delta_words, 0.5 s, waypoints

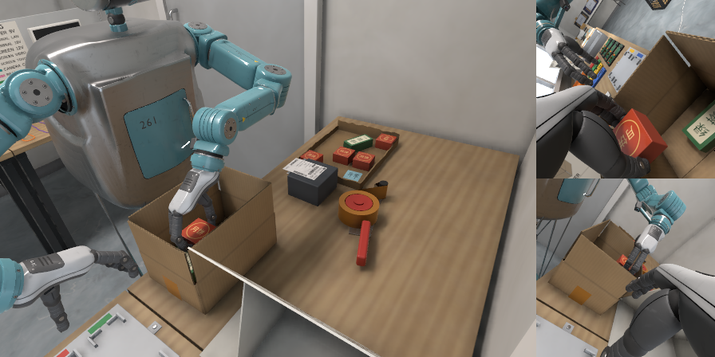R -303 440 332, 11 98 15, 67 -19 72, 96, tips 15 -12 123, 21 106 124, 4 106 125. L -172 473 496, 11 99 -9, 61 0 79, 53, tips 15 -13 125, 21 -80 125, 4 -80 126. Base. Camera 645, -4 57 82, 100 6 0

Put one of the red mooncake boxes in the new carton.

R right 0 tipaway 0t500500500i500500500m500500500 L right 5 down 115 near 5 tipnear 1 ccw 1 tipleft 1 close 15t499483498i500511499m500506499 B500499500
